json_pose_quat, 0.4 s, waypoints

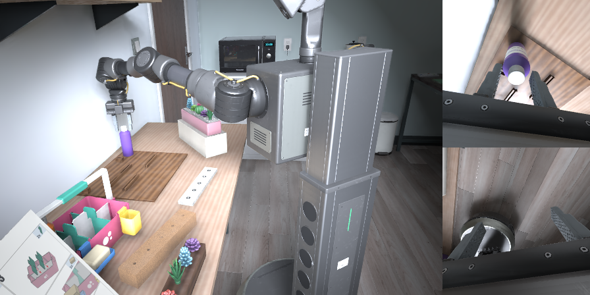R 505 -416 35, 0 0 -100, 0 -100 0, 110. L 658 492 138, 0 0 -100, -33 -95 0, 47. Camera -721 677 604, 83 -39 -40, -44 -90 -4
{"right": {"position": [0.505, -0.416, 0.035], "rotation": [0.000, -1.000, 0.000, 0.000], "gripper": 0.110}, "left": {"position": [0.658, 0.492, 0.138], "rotation": [0.001, -0.986, 0.166, 0.002], "gripper": 0.047}}

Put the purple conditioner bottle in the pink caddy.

{"right": {"position": [0.505, -0.417, 0.035]}, "left": {"rotation": [0.000, -0.987, 0.161, -0.002], "gripper": 0.043}}
